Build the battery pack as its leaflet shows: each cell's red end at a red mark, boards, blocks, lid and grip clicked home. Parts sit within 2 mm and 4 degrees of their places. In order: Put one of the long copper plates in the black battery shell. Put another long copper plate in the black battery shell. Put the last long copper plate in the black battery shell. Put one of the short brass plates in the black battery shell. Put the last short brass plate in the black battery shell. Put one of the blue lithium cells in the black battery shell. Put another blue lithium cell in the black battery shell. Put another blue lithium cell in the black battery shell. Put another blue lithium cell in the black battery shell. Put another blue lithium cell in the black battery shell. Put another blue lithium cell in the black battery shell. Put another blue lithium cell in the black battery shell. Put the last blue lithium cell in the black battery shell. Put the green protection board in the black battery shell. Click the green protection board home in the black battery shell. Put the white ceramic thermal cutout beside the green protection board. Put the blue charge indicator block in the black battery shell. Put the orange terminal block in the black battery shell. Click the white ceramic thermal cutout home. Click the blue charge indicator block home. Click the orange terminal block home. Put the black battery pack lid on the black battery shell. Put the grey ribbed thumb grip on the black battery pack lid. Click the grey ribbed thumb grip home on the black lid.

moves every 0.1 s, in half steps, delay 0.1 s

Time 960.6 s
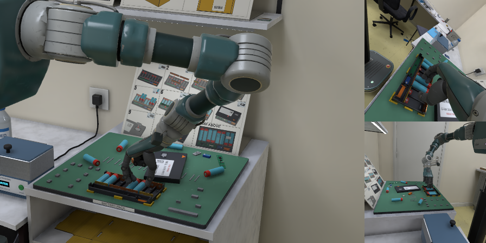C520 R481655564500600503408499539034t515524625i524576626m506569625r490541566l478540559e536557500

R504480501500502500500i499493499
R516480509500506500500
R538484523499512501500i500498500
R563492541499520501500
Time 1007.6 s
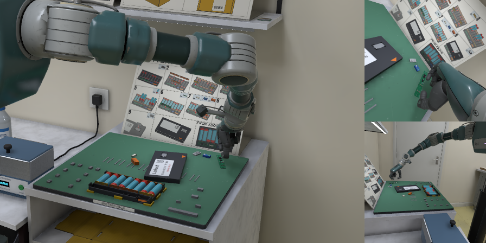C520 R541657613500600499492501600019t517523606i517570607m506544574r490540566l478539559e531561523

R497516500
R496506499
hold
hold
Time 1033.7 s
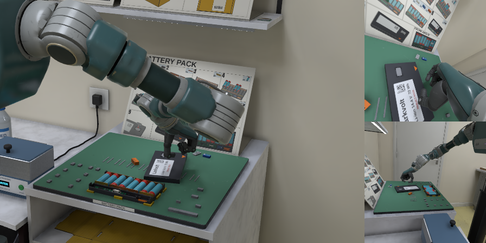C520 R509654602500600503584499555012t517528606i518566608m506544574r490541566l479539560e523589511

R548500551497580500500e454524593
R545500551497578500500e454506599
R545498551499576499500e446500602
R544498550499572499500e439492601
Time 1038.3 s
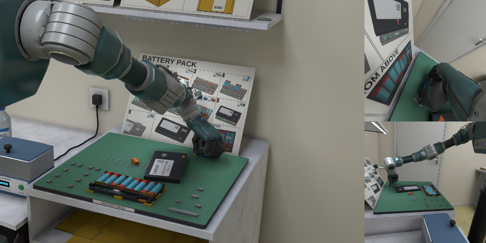C520 R531664626500600500589500453010t517529606i518563608m506544571r490541563l479539557e492590559

Rm500500497r500500497l500500498
hold
R497496497m500500497r500501497l500501498
R497492497
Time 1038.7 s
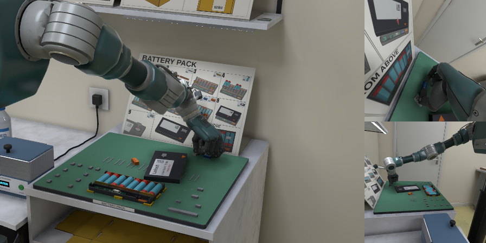C520 R531664626500600500588500453010t517529606i518563608m506544567r490540560l479540554e492590559

R497480497m500500497r500501498l500501498
R497468497
R498458496500492500500t500506496m500501498r499501498l500501499
R497454497500482500500
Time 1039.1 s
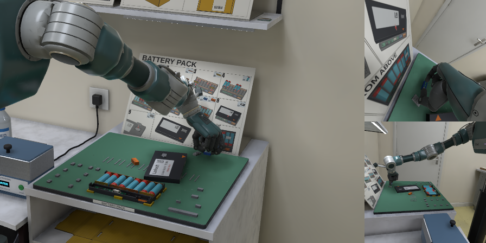C520 R531660625500600500588500453010t517529607i518563608m506544564r490541557l479541552e494590557

R499466499497464500500
R497482500496448499500e540498461
R497494500494434497500e545498449
R497498500496426496500
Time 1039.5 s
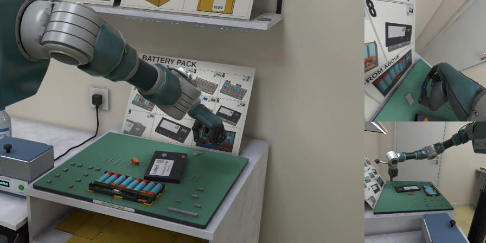C520 R531653625501600498597499478010t517529607i518564608m506545563r490542556l478541551e503590549

R497498497496422496500
R497498497497422495500
R496498499498422496500e545482444
R496498499498422496500
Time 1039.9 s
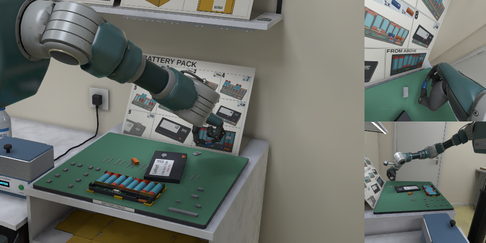C520 R531653625507600495594495535010t517529607i518564608m506545563r490542556l478541551e513590537

R497496500500422494500
R499500499501422493500
R499498499503422494500e533470457
R497498497503422494500
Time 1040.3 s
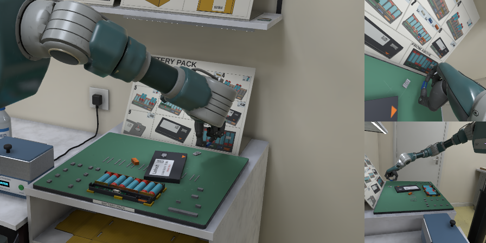C520 R531653625513599499558493581010t517529607i518564608m506545563r490542556l478541551e522585525

R499496499504426496500
R499498499505432497500
R499496499505442497500
R499496499504456498500e512462511
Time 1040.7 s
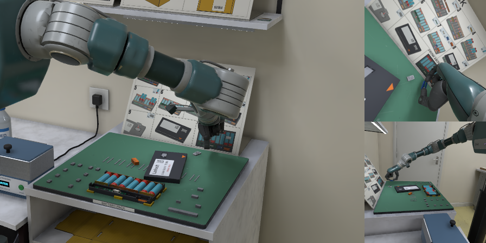C520 R530654625515598509505490599010t517529607i518564608m506545563r490542556l478541551e527578520

R500496500504464498500
R501496499504466498500
R495496493504464498500
R485498484504456498500e487546478
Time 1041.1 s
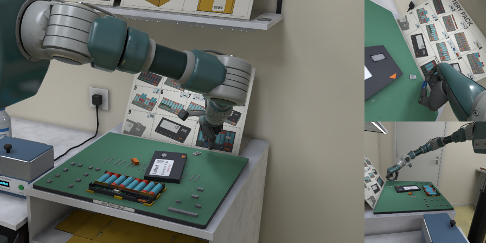C520 R531653625514598516475488596010t517529607i518564608m506545563r490542556l478541551e529572522

R479498476504448498500e483558474
R471498463506442500500
R453496439507436498500
R436498416507434498500
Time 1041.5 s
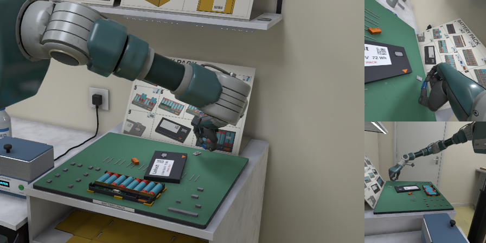C520 R527653620507597523442486580010t517529607i518564608m506545563r490542556l478541551e527581516

R425498401507440501500
R421498397506450500500e511488437
R419500395503462500500e513476434
R418500397501476501500e510474431
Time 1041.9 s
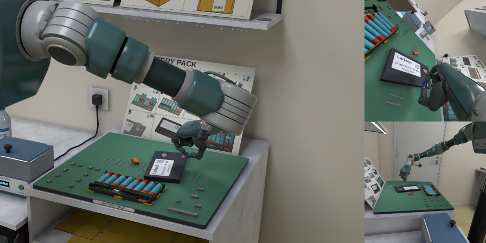C520 R512653601497596529413483547010t517529607i518564608m506545563r490542556l478541551e529581503

R416502395499488501500e509468427
R418500397500494500500e508462432
R418500400e505460437
R423500404
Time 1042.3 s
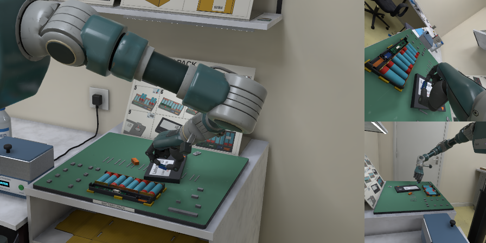C520 R495653578494595529408483536010t517529607i518564608m506545563r490542556l478541551e531573487

R432500414
R443500432
R456506450
R471512466
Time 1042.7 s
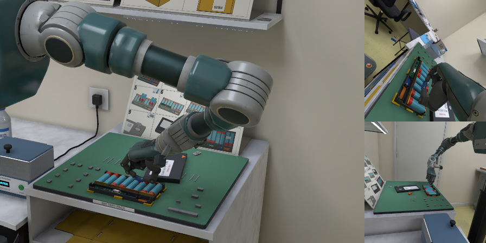C520 R480653560493595529408482536010t517529607i518564608m506545563r490542556l478541551e531566477

R482518481
R488518492
R494514497
R497508500
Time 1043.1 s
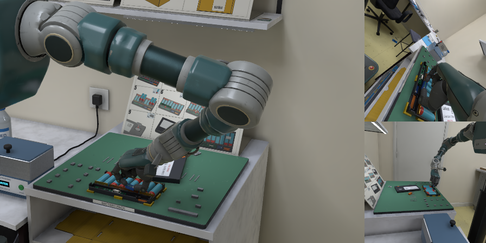C520 R476657555493595529408482536010t517529607i518564608m506545563r490542556l478541551e531566476

R497502500
hold
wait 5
R496500502
hold
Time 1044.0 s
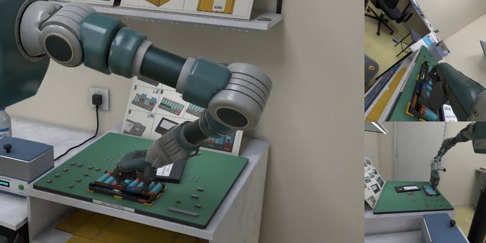C520 R476658555493595529408482536010t517529607i518564608m506545563r490542556l478541551e531567476

hold
R500510500499496504500
R501518501499494507500
R500516503500496506500
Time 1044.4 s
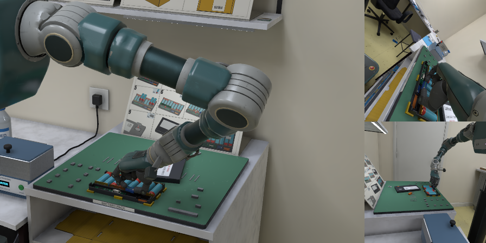C520 R476659555491595529408481535010t517529607i518564608m506545563r490542556l478541551e531568477

R499512501
R497508497
hold
R500500497496500502500
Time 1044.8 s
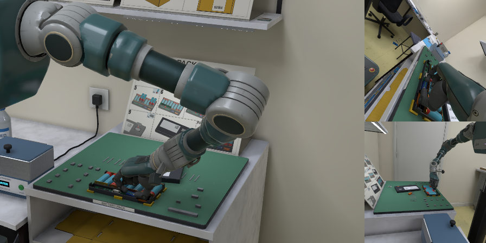C520 R477662555488595529408479533010t517529607i518564608m506545563r490542556l478541551e530571477

R500500497488498505500
R500502500476496508500
R499502504472494510500
R499500504481496507500
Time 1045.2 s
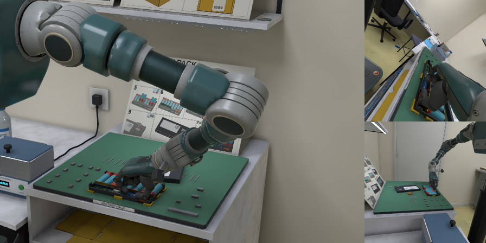C520 R477662554484597519408478534010t517529606i517564608m506545563r490542556l478541551e530572479

hold
R497500497
hold
Rt499504499i501493497r500501500
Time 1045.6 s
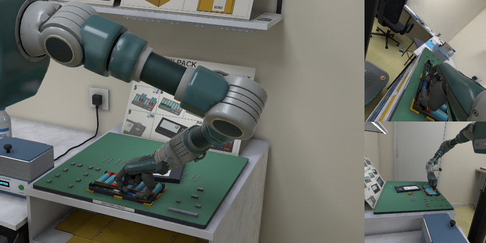C520 R477662555481598511408479534010t517529606i517564608m506545563r490542556l478541551e530574482

Rt500501499i501498499
Rt500499500i500501500r500499500
R497500500t500498500r500499500
Rt500497500i499502500
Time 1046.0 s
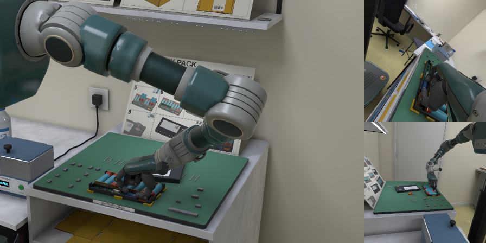C520 R477662554481598511408479534011t517529606i518564609m506545563r490542556l478541551e530574482

Rt500496501i499503500
Rt500497500
Rt500497501
Rt500497500
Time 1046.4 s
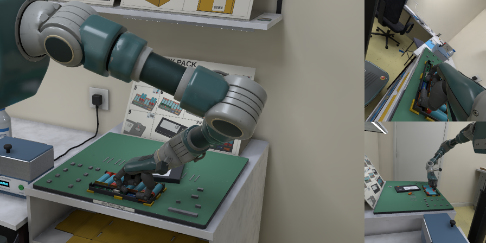C520 R477662555481598511408479534014t517527606i517567609m506545563r490542556l478541551e530574482

hold
R499498499t499496501
R499494499
R499488499
R497482500t500501500i500501500m500500501r500500501l500500501
R496476504t500502500m500499503r500499502e506482503
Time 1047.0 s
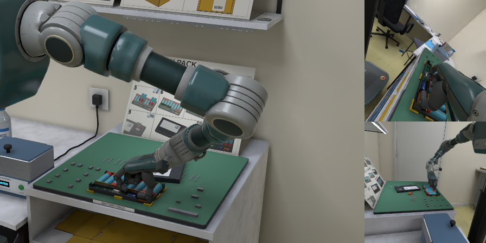C520 R477661554481598511408479534018t517524607i517568609m506545563r490542556l478541551e530573481

R495472517500508497500i500500499m500500506r500500504l501497503
R495470536497516495500m500500506r500499503l501497504
R494480564495528490500t500501499m500500506r500499506l500499503
R492492590494538486500m500499505l500500502
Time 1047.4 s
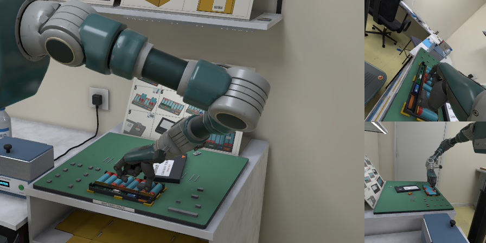C520 R477655559484598511410481540016t517525607i517568608m506545568r490541560l479539554e531570483

R491498600493542483500m500499504r500500504l501500502
R491498600492544485500r500500502l501499503e490542559
R491498602491546486500r500500502l501500502e479558559
R492498608489548485500l500500502
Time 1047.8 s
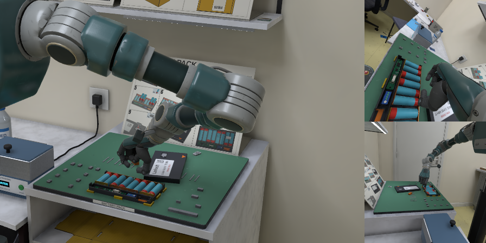C520 R476655579497600508425492565015t517526606i517568608m506544574r490540565l479539557e530577495

R493498604489546485500
R495500592491542489500
R497502570492532490500
R497508548494522492500
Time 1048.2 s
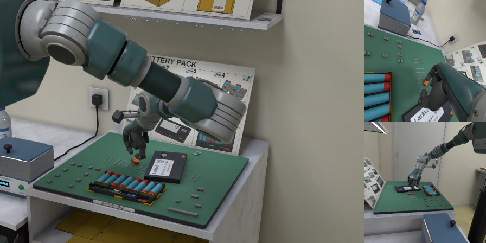C520 R475654602507600500450504587015t517526606i517568608m506544574r490540566l479539559e523590511

R499512528496514496500
R498516511499508499500
R497516503
R497510500
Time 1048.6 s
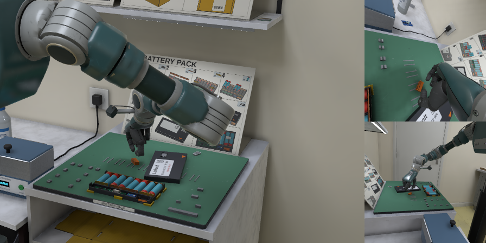C520 R475657609510599495461508592015t517526606i517568608m506544574r490540566l479539559e519594518

hold
R496502499
hold
hold
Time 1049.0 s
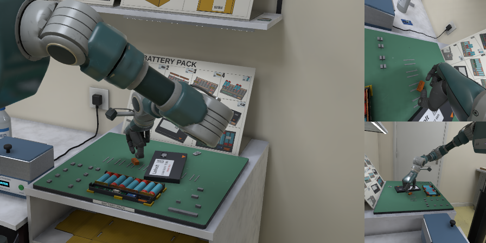C520 R475658609510599495461508592015t517526606i517568608m506544574r490540566l479539559e518594518

R499500499501498501500t500499501i500501500
R498506496505496510500t500494501i499506500
R497514495508494518500
R498516496508494515500t500495500
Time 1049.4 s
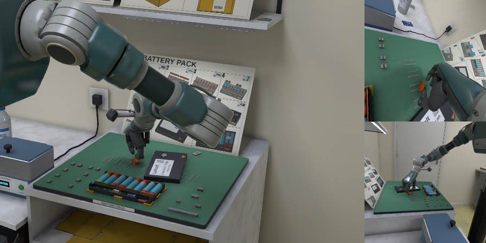C520 R475659609507600497460506591017t517525607i517569608m506544574r490540566l479539559e519594517

R500514497
R496510499
R496506499
R497504500
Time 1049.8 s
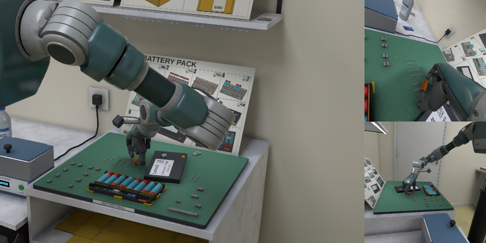C520 R475662609500600500457500590024t517520607i516574608m506544574r490540566l479539559e519595515

R499502499
hold
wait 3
Rt500505500i500495500
hold
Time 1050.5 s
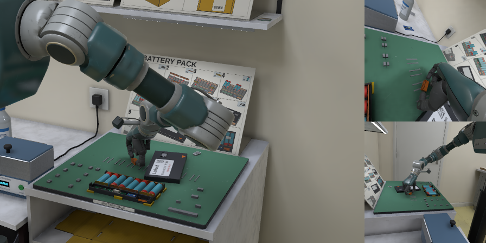C520 R475663609500600500457500590024t517520607i516574608m506544574r490540566l479539559e519595515

Ri501495500
Rt501503500i501495500
Rt500502500i500495500
Ri500495500
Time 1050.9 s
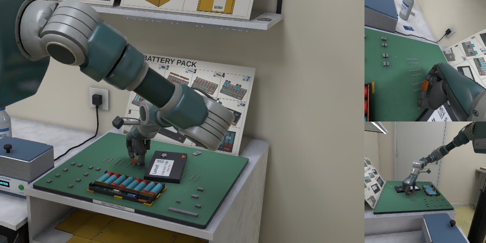C520 R475663609500600500457500590016t517525607i517568608m506544574r490540566l479539559e519595515

Rt499499499i500498499
Rt500503498i501496497m500500498r500500498l500501498
Rt501507497i501494496m500500497r500500497l501500497
Rt501505498i501495498m500500497l501501497
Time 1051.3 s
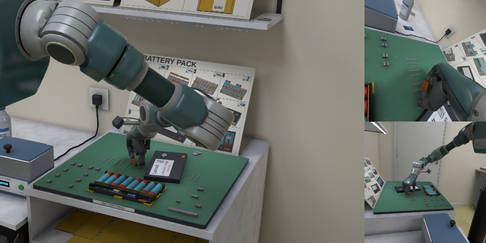C520 R475663609500600500457500590015t517524606i517566608m506544573r490540566l478539559e519595515

Rt500507498i501492498m500500497r500500497l501501497
Ri501491497m500500497r500500497
Rm500500497l500500498
Rm500500497r500500497l500500498
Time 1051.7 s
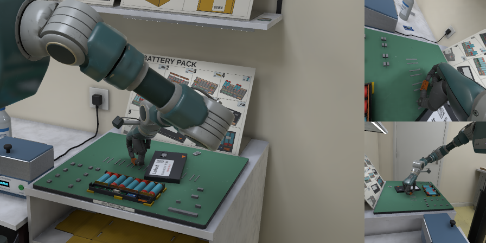C520 R475663609500600500457500590014t517526607i517566608m506544569r490540562l479540555e519595515

hold
R497498497m500500497r500501497l500501498
R496494499
R497486500
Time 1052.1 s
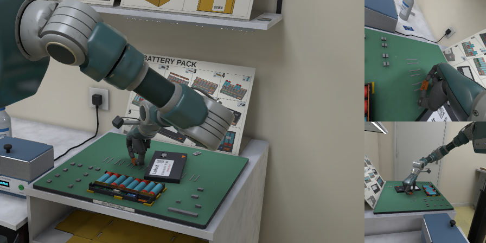C520 R475663609500600500457500590014t517526607i517566608m506544566r490540559l479540553e519595515

R497474500m500501498r500501498l500501499
R498466493500498500500
R501460484497494500500
R507464463493486502500r499501499
